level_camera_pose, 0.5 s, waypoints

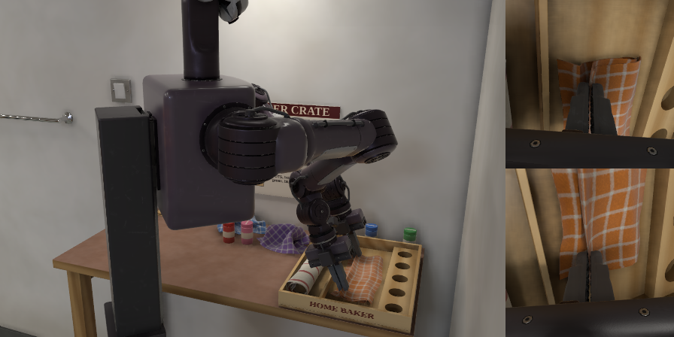R 230 639 1117, 38 91 -15, 85 -41 -32, 2. L 303 639 1307, 38 91 -15, 85 -41 -33, 2. Base. Camera 672, 0 28 96, 100 0 0
R557660529538591485585459468002 L576660577538591485585459467002 B500500500

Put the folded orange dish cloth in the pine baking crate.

R556660530538591485586459468004 L575660577538591486585459467003
